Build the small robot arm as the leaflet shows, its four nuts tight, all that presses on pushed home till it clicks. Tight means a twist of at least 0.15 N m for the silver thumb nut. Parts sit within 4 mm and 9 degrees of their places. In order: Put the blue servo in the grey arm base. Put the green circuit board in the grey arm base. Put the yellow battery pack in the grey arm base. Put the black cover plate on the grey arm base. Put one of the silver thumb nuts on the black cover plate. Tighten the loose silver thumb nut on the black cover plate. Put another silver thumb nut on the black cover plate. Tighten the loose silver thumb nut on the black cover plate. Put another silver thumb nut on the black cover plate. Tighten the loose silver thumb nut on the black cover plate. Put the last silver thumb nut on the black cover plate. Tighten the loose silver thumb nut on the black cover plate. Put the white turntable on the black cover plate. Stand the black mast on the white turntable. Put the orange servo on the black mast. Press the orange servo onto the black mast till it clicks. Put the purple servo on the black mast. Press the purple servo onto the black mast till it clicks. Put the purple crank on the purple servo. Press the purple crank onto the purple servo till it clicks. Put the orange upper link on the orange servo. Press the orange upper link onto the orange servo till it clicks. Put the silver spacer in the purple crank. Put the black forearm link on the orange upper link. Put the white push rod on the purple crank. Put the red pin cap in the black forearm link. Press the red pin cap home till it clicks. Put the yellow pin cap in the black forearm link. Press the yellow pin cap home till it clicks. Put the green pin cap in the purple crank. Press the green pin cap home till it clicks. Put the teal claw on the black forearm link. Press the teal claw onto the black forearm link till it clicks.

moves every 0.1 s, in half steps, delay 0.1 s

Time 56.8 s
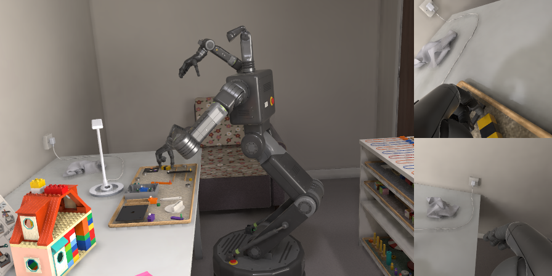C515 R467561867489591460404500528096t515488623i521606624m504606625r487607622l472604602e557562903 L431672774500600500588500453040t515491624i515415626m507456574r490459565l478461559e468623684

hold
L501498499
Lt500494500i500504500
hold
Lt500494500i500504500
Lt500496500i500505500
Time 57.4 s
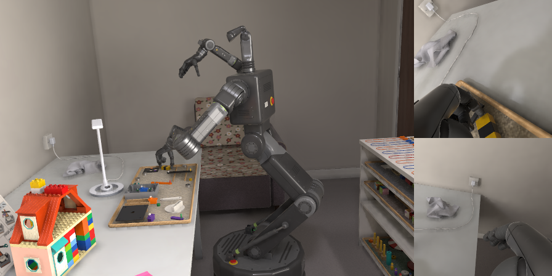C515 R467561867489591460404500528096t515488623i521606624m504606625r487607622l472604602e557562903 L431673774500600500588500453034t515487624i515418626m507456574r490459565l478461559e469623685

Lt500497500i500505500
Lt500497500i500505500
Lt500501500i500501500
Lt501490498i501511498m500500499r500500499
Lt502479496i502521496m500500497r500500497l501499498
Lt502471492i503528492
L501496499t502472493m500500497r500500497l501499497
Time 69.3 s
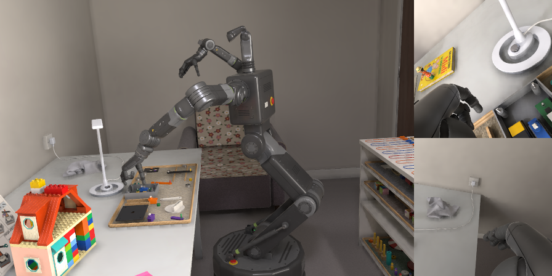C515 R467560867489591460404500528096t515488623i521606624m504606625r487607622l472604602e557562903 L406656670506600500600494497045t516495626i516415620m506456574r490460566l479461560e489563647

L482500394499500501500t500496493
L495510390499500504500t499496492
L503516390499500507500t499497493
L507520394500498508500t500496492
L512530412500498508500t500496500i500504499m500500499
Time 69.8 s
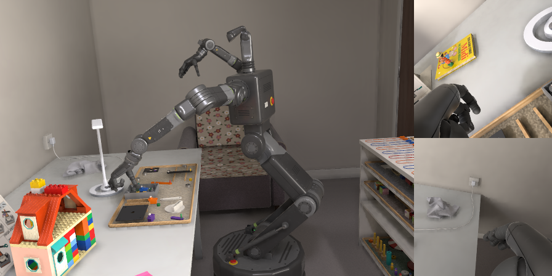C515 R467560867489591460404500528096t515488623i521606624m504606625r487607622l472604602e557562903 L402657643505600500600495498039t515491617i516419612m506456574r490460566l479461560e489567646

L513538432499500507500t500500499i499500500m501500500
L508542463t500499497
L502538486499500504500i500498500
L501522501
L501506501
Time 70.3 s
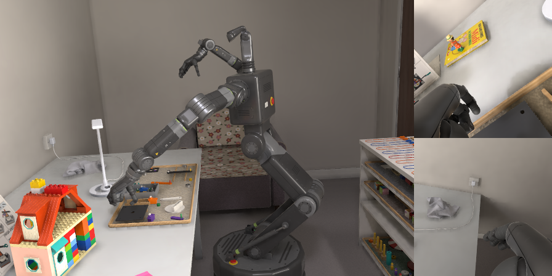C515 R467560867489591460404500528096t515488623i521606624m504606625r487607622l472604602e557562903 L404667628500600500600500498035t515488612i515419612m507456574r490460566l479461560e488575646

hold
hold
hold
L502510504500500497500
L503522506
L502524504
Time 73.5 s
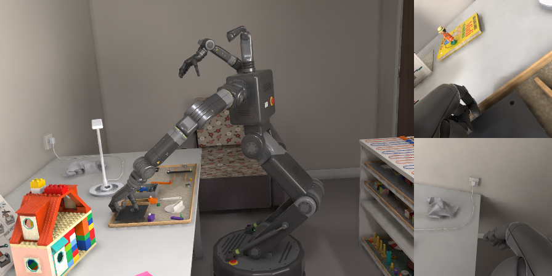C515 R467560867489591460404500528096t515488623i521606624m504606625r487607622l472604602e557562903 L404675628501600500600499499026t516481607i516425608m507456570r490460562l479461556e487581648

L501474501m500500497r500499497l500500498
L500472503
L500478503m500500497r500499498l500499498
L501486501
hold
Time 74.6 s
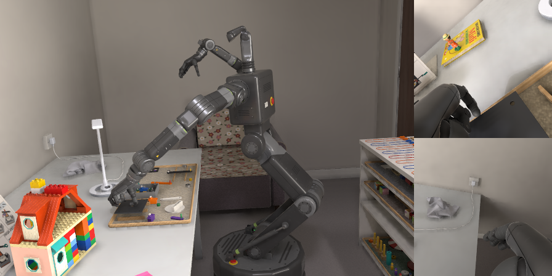C515 R467560867489591460404500528096t515488623i521606624m504606625r487607622l472604602e557562903 L404667628500600500600499496026t516481607i516425608m507455562r490458556l478458551e488576646

L506450534494532500500
L510456548496536499500
L513464556496538499500
L511470563499540499500
L511474566500540497500
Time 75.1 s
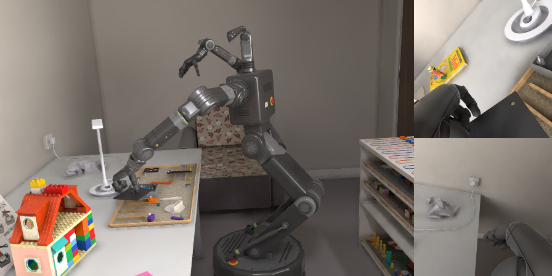C515 R467560867489591460404500528096t515488623i521606624m504606625r487607622l472604602e557562903 L406657639500600495594498467026t516481607i516425608m507455562r490458556l478458551e491567645

L512478569500540497500
L513480568500538497500
L513484570503538497500
L512486572503538497500
L510490570503538497500
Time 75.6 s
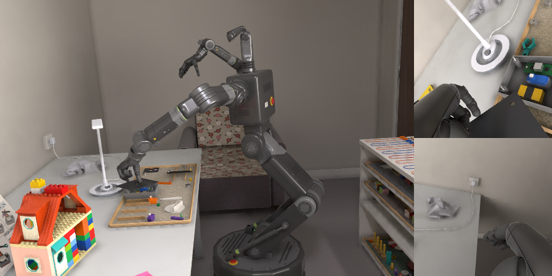C515 R467560867489591460404500528096t515488623i521606624m504606625r487607622l472604602e557562903 L409653656500600495577497436026t516481607i516425608m507455562r490458556l478458551e493565645

L510490570504538496500
L509494569504538496500
L507494568506540497500
L507498568504540498500
L504500565504538498500
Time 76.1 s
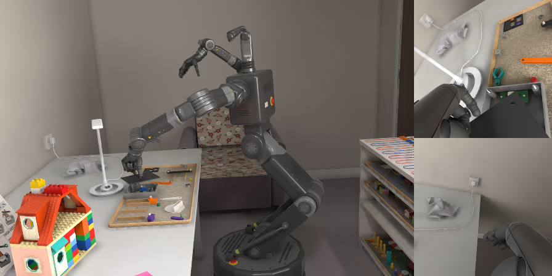C515 R467560867489591460404500528096t515488623i521606624m504606625r487607622l472604602e557562903 L412651673502600498551498414026t516481607i516425608m507455562r490458556l478458551e490569646

L503506566503538497500
L501510562503538497500
L501516559503538497500
L500522552501538499500
L500534541500536500500
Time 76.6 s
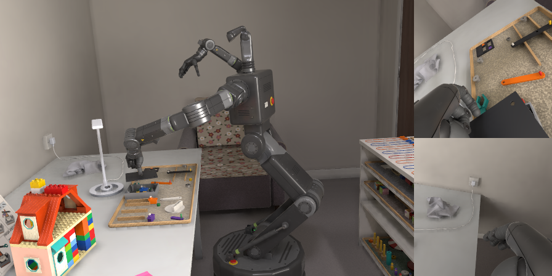C515 R467560867489591460404500528096t515488623i521606624m504606625r487607622l472604602e557562903 L413655689503600500519499402026t516481607i516425608m507455562r490458556l478458551e484581649

L499542533499534499500
L500542520499524499500
L502536507500514500500
L503520500
hold
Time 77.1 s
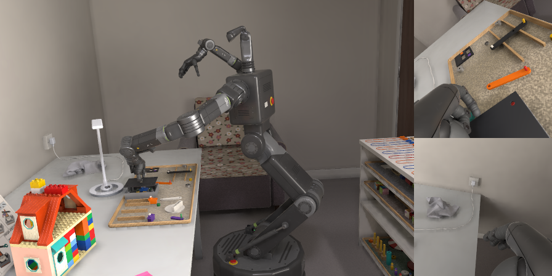C515 R467561867489591460404500528096t515488623i521606624m504606625r487607622l472604602e557562903 L412665694504600499497499400026t516481607i516425608m507455562r490458556l478458551e477592655

hold
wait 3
L500502500499500501500
L500506500
L500508500499498501500
L500506500
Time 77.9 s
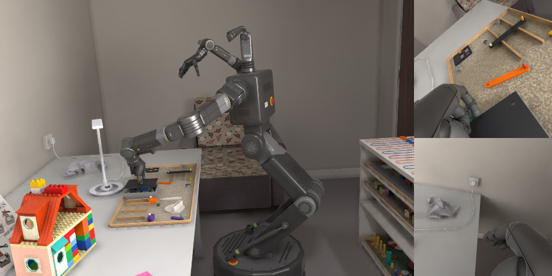C515 R467561867489591460404500528096t515488623i521606624m504606625r487607622l472604602e557562903 L412666694503600499497499400026t516481607i516425608m507455562r490458556l478458551e477593655

hold
hold
hold
hold
L501500501497500500500
hold
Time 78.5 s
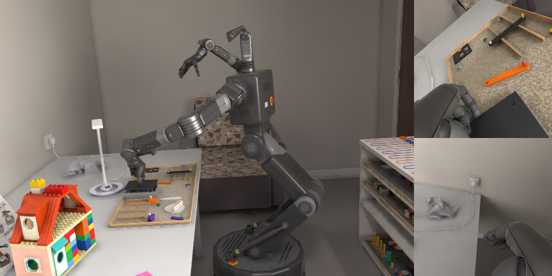C515 R467561867489591460404500528096t515488623i521606624m504606625r487607622l472604602e557562903 L412667694503600498498498400026t516481607i516425608m507455562r490458556l478458551e477593656

L501500501
L500500500
L501502501
L501502501
hold
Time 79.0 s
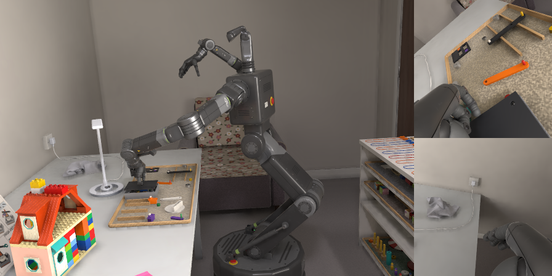C515 R467561867489591460404500528096t515488623i521606624m504606625r487607622l472604602e557562903 L412668694503600497498497400026t516481607i516425608m507455562r490458556l478458551e477594656

L501500501
L501502501
hold
L501502499
hold
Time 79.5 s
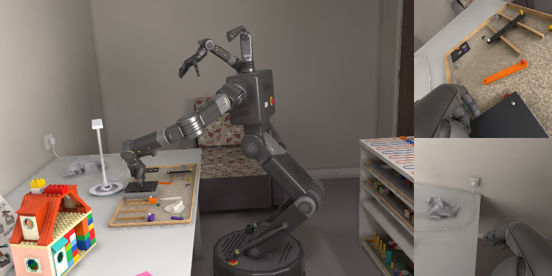C515 R467561867489591460404500528096t515488623i521606624m504606625r487607622l472604602e557562903 L412669694503600497498497400026t516481607i516425608m507455562r490458556l478458551e477594656

hold
L501498501
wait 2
L501496501t500496499i500504499
Lt499500500i500501500
L501494501t499501500i500499500
Lt500502500i500498500
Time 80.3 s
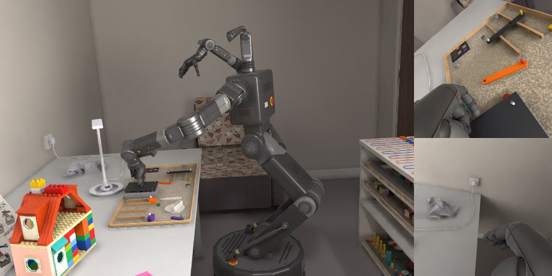C515 R467561867489591460404500528096t515488623i521606624m504606625r487607622l472604602e557562903 L412669694503600497498497400026t516481607i516425608m507455562r490458556l478458551e477594656

Lt500506503i499494503m500501504r500502502l500501502
L500498500t500505503m500501506r500502506l500502505
Lm500500506l500501504
Lm500500506
Lt499502501r500500502l501500502
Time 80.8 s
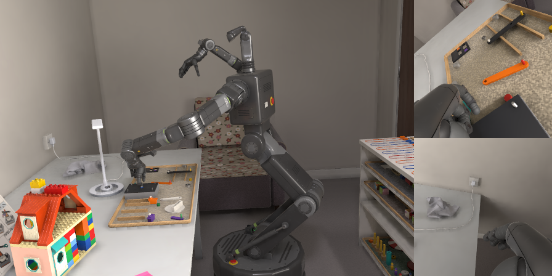C515 R467561867489591460404500528096t515488623i521606624m504606625r487607622l472604602e557562903 L412668694503600497498497400033t516486609i515420611m507456568r490460561l478460555e477594656

L501494499r500500502
L501480499r500500502
L501468501l500500501
L500462503m499501502r500500502l500500502
L501470501
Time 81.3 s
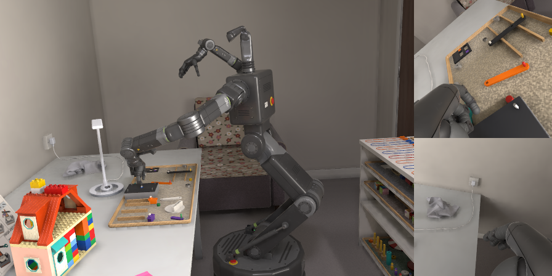C515 R467561867489591460404500528096t515488623i521606624m504606625r487607622l472604602e557562903 L412665694503600497498497400034t515487610i515420611m507456572r490460564l479460557e477592655

L501484501
L501494501r500500501l500501501
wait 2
Li500499501m500500501
Lt501504506i501493508m500499512
Lt503512512i503484513m499490532
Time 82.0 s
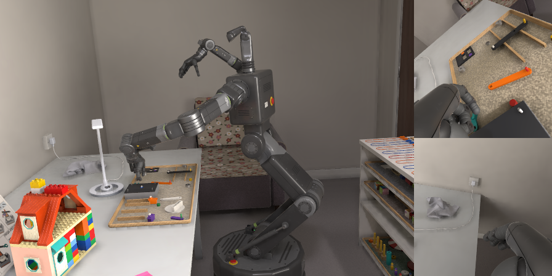C515 R467561867489591460404500528096t515488623i521606624m504606625r487607622l472604602e557562903 L412662694503600497498497400034t515487610i515419611m506457574r490460566l478461560e478591654

Lt501519512i507480511m499462546
Lt499519506i506484504m501441536
Lt501513501i505493501m502454517
Lt499506499i502498500m501472502
hold
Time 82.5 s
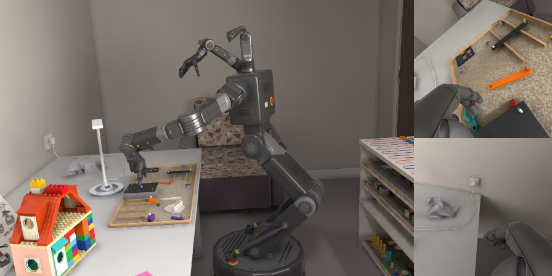C515 R467561867489591460404500528096t515488623i521606624m504606625r487607622l472604602e557562903 L412662694503600497498497400096t516511623i522395624m506404626r490460566l478461560e478591654

hold
hold
hold
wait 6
L500498506502488504500t500489502i501508501m500506500
L496498513500476508500t500483502i501514501m500511500
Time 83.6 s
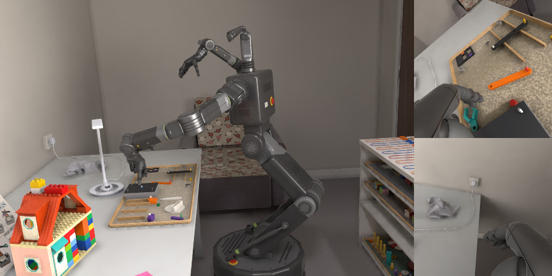C515 R467561867489591460404500528096t515488623i521606624m504606625r487607622l472604602e557562903 L412662694502600497499497400096t515512623i523395624m506394625r490460566l478461560e478591654

L493496519503468511500t500484501i500513500m500512500
L491494524506464511500t500488500i500511500m500512500
L486492526509464511500t500489500i500512500m500512500
L482492530510464510500t500486500i500512500m500512500
L481490532514464508500t500487500i500512500m500512500
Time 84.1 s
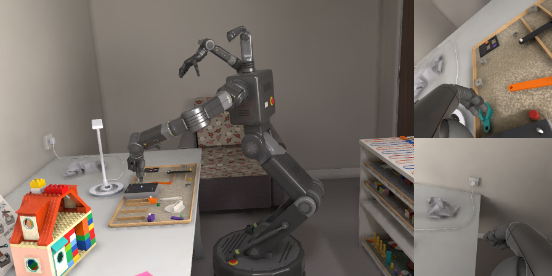C515 R467560867489591460404500528096t515488623i521606624m504606625r487607622l472604602e557562903 L409661699495600500525502403063t515491625i524415625m506412625r490460566l478461560e482586650

L481488532520466505500t500490500i500510500m500512500
L480488530523466502500t500498500i500505500m500510500
L478486532523468499500t500498500i500503500m500505500
L478484532524470498500t500498499i500503499l501500500
L480484530527472495500t501488497i499507498m500504498r500500498l501499498
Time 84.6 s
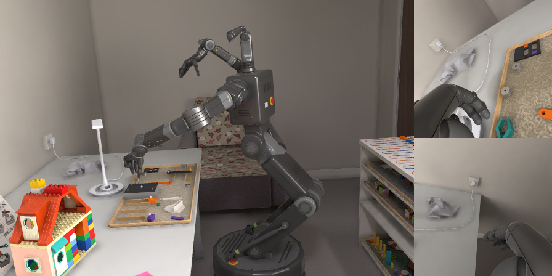C515 R467561867489591460404500528096t515488623i521606624m504606625r487607622l472604602e557562903 L404659708490598514553518417035t515479625i524428625m506428625r490460566l478461560e483585650

L481484529528474491500t500498500i500501500m500502500r500500499l501500500
L482482527528476488500t500493499i500503500m500505499r500500498l500500499
L484482526527476487500t499505501i500497501m501499501r500500501l500500501
L485484524526478484500
L485484524528480482500m500497501e490508507
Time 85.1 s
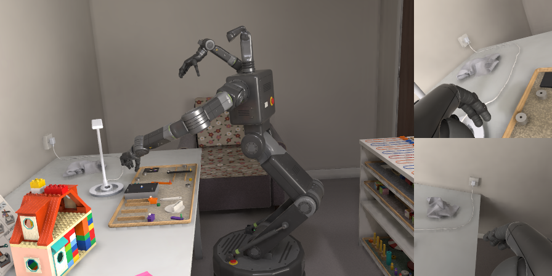C515 R467561867489591460404500528096t515488623i521606624m504606625r487607622l472604602e557562903 L399654716493593537574530439026t515473624i523432625m506431625r490460565l479461559e483588651

L486482523528480480500e490508507
L488482522526480478500e490508507
L491484521525482474500
L491484521523484473500
L492486520522486471500
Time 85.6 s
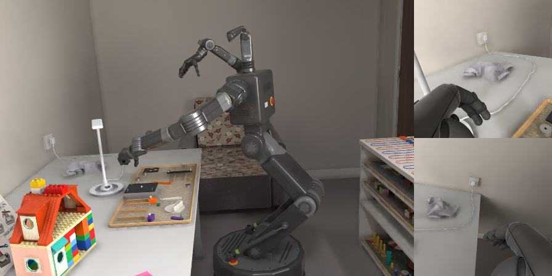C515 R467560867489591460404500528096t515488623i521606624m504606625r487607622l472604602e557562903 L396650723503582557588525460031t515476624i523430625m506429625r490460566l479461559e480590653

L493486519519486471500
L496488516518486470500
L496488516516486468500
L499490516513486466500
L498490514509486464500
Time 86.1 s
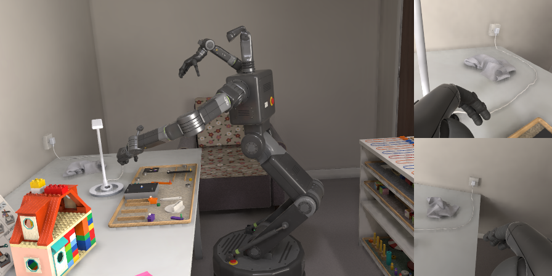C515 R467561867489591460404500528096t515488623i521606624m504606625r487607622l472604602e557562903 L395647728516569571596505474031t515476624i523430625m506429625r490460566l479461559e477591655

L499490516508486463500
L500492514505486463500
L502496513501484465500
L503498511498484465500
L503498511495484465500
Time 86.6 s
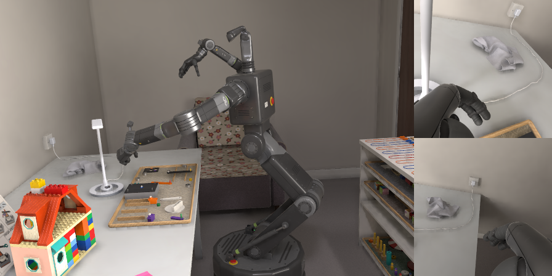C515 R467561867489591460404500528096t515488623i521606624m504606625r487607622l472604602e557562903 L395645731526559576596477485031t515476624i523430625m506429625r490460566l479461559e474590657

L503500511491482466500
L504502510489480468500
L506504511485480469500
L506504508484480471500
L504504510481478474500
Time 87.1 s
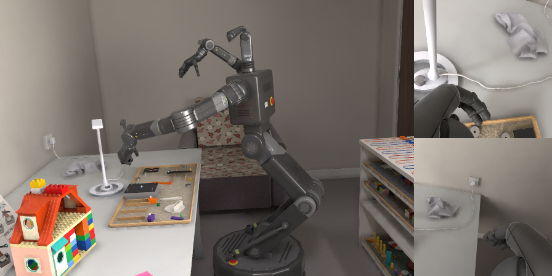C515 R467561867489591460404500528096t515488623i521606624m504606625r487607622l472604602e557562903 L396646734531558576585447506031t515476624i523430625m506429625r490460566l479461559e470588660

L506508508480478475500
L506508508478478476500e476486519
L504510507477476478500e478488520
L504510507476474482500
L506510506476474482500
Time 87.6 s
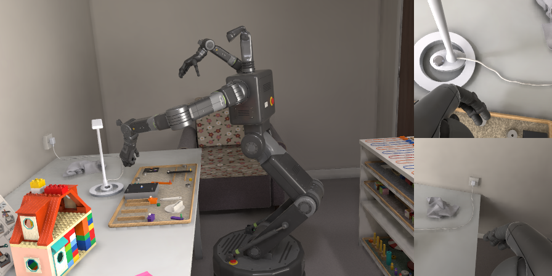C515 R467560867489591460404500528096t515488623i521606624m504606625r487607622l472604602e556562903 L397649735528565570568435533032t515476624i523430625m506429625r490460566l479461559e465586664

L506510506476474485500
L503512506474474486500
L504512507473474488500
L504512507473474488500
L504512507473474491500
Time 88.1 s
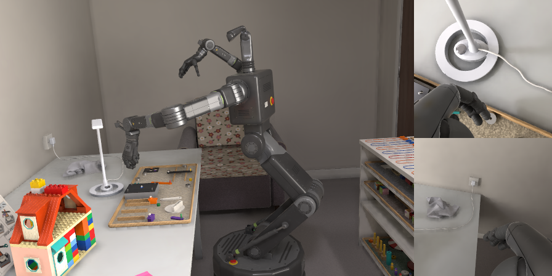C515 R467561867489591460404500528096t515488623i521606624m504606625r487607622l472604602e557562903 L397653736522576561551438559032t515476624i523430625m506429625r490460566l479461559e459586671

L503512506474472492500
L504512504473472494500
L504512504473472494500
L504512507472472495500
L503512506473472496500
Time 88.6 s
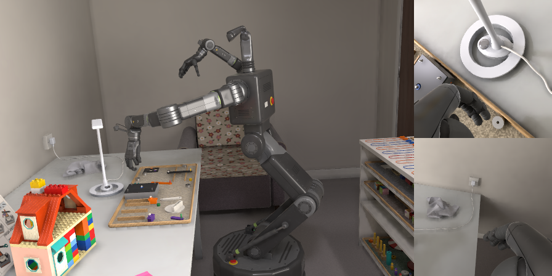C515 R467561867489591460404500528096t515488623i521606624m504606625r487607622l472604602e557562903 L397657737514588545527453584032t515476624i523430625m506429625r490460566l479461559e453587681

L503512506472472498500
L503514506473472499500
L503512506473472499500e479504554
L504512504473472499500e480504556
L503510506473472502500
